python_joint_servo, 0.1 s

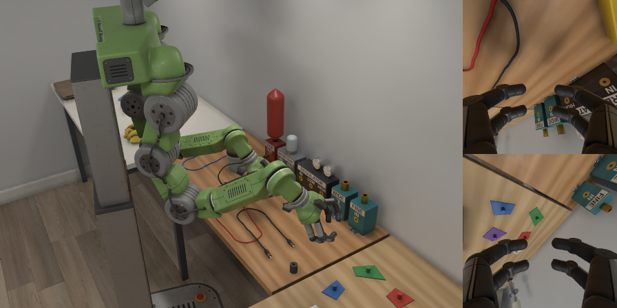R joints 33 -22 33 111 46 -101 -41, 477 -385 193, 64 -12 -76, 60 70 39, 34, tips 18 -25 131, 18 25 131, -18 25 131, -18 -25 131. L joints -30 -25 26 104 156 83 51, 440 -15 88, 49 -29 -82, 67 73 14, 40, tips 18 28 131, 18 -28 131, -18 -28 131, -18 28 131. Torso joints 742. Base. Camera -49 -1303 1061, 22 83 -51, 96 -28 -5
right.servo_j([0.582, -0.377, 0.570, 1.937, 0.798, -1.767, -0.708])
right.gripper.move(0.034)
right.move_thumb(0.018, -0.025, 0.131)
right.move_index(0.018, 0.025, 0.131)
right.move_middle(-0.018, 0.025, 0.131)
right.move_ring(-0.018, -0.025, 0.131)
left.servo_j([-0.531, -0.431, 0.449, 1.821, 2.727, 1.455, 0.894])
left.gripper.move(0.040)
left.move_thumb(0.018, 0.028, 0.131)
left.move_index(0.018, -0.028, 0.131)
left.move_middle(-0.018, -0.028, 0.131)
left.move_ring(-0.018, 0.028, 0.131)
torso.move(0.742)
base.move(0.000, 0.000, 0.000)

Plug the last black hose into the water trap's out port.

right.servo_j([0.583, -0.375, 0.570, 1.936, 0.798, -1.768, -0.707])
right.move_index(0.018, 0.025, 0.130)
right.move_middle(-0.018, 0.025, 0.130)
right.move_ring(-0.018, -0.025, 0.130)
left.servo_j([-0.668, -0.352, 0.439, 1.746, 2.731, 1.420, 0.858])
left.move_index(0.018, -0.028, 0.130)
